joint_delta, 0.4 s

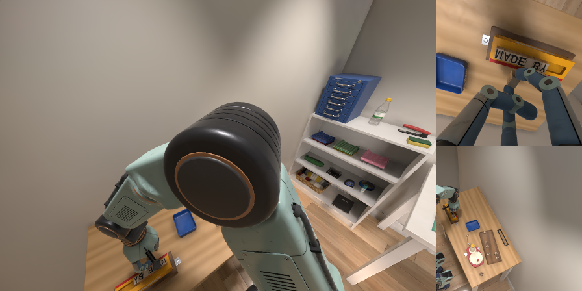R joints -35 17 115 -10 41 -34, 335 244 117, 1 -2 -100, 23 97 -1, 28, tips 0 29 102, 17 9 149, -16 9 149. Torso joints 241. Base. Camera 48 161 707, 68 -46 -57, -56 -83 0

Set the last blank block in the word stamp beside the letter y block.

R418551449496508504485t500500500i497499499m503499499
